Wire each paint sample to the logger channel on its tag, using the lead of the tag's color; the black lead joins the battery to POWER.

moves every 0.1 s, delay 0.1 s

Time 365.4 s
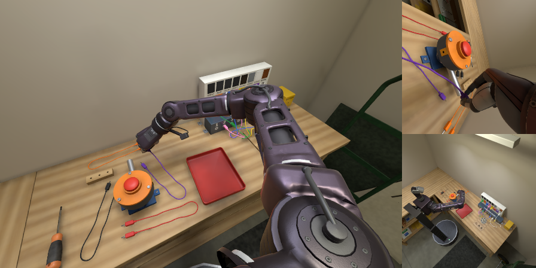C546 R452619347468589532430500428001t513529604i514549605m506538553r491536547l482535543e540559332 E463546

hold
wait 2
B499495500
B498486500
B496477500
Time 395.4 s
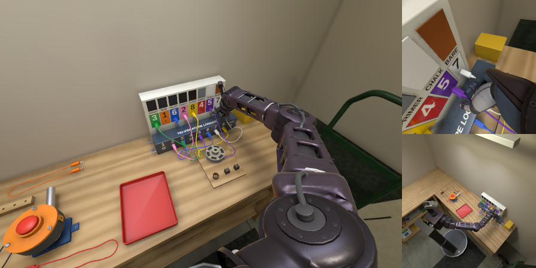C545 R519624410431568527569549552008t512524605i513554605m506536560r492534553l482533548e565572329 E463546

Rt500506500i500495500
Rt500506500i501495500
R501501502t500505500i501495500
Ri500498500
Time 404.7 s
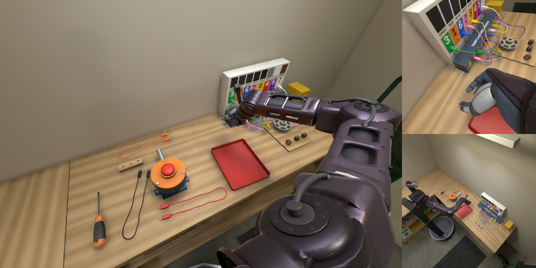C546 R530615385431568527569550552013t513521604i513557605m505536562r492534555l482533550e585556311 E463546

hold
R499503499e500504500
R499510499e500511500
R499519499e500519500
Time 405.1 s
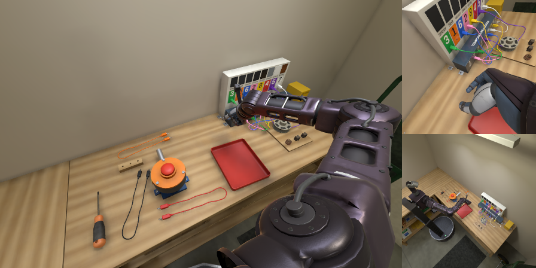C546 R530615385431568526569550552013t513521604i513557605m505536562r492534555l482533550e585555311 E463546

R499525499e500523500
R499528499e499525501
R499525499e500524500
R499523499e500524500
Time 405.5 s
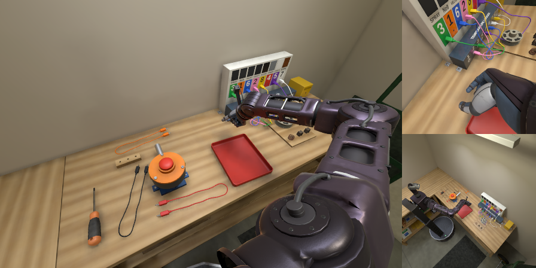C546 R530617385431568526569550552013t513521604i513557605m505536562r492534555l482533550e585555311 E463546

R500522500e500524500
R500521500e500523500
R499516499e501521499
R499509499e501513499
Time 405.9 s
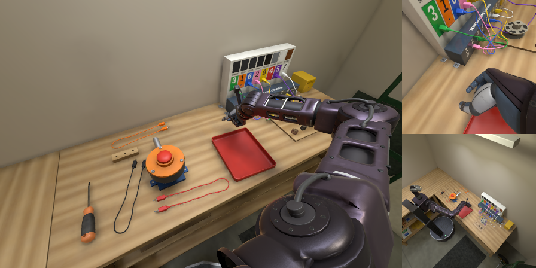C546 R530616385431568526569550552013t513521604i513557605m505536562r492534555l482533550e585555311 E463546

hold
hold
hold
hold
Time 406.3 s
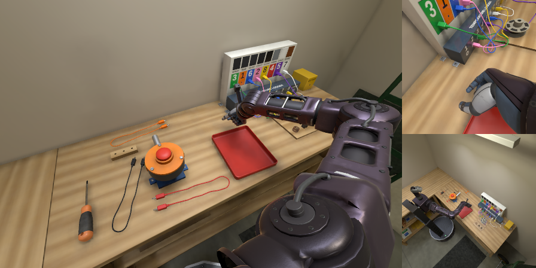C546 R530615385431568526569550552013t513521604i513557605m505536562r492534555l482533550e585556311 E463546

R489495500499494496500
R478490502497487493500
R469488503496481489500
R464490504496477487500
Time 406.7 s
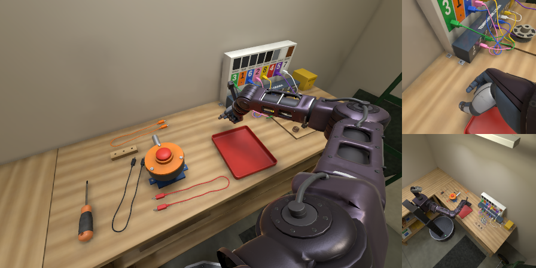C546 R524613385433573516566547559013t512521604i513557605m505536562r492534555l482533550e583558313 E463546

R463492503496476486500
R464494503497476486500
R465497502498476485500
R465499502499476484500e463501519
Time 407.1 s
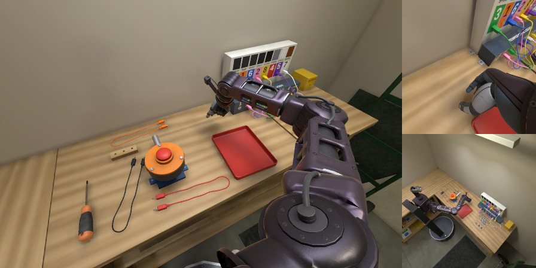C546 R510610386448585492551539577013t512521604i513557605m505536562r492534555l482533550e571563321 E463546

R464499502500476484500e462495518
R464498502501476484500e461491516
R464498501502476484500e462488513
R464499501504477484500e460487512
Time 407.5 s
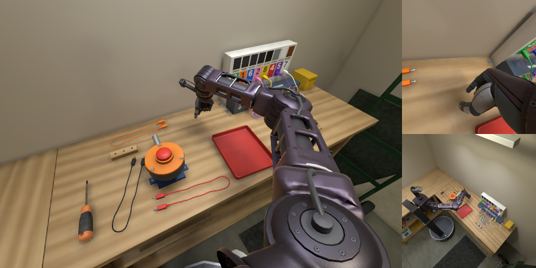C546 R496610387475594478529529591013t512521604i513557605m505536562r492534555l482533550e554562328 E463546

R464499500505478484500e459486510
R464499500505478484500e460486506
R463499500507477485500e459484505
R463500499508477485500e462488501
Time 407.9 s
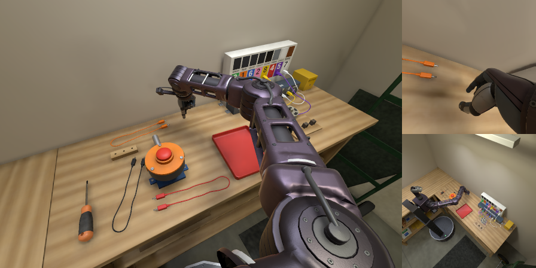C546 R483610387504598480503520598013t512521604i513557605m505536562r492534555l482533550e538556333 E463546

R464501499509478485500
R463506498510478485500
R463515498512478486500
R465521497513479487500
